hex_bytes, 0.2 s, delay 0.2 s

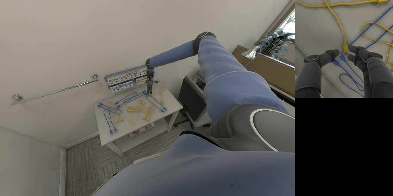R 27 844 783, 0 100 0, -12 -1 -99, 24, tips 0 -24 176, 15 23 178, -15 22 178. Base. Head -27 51. Camera 911, 0 78 62, 100 0 0

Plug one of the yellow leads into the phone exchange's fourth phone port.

7FE8047FC800800800D6A800800800800800800800800800800800800800800
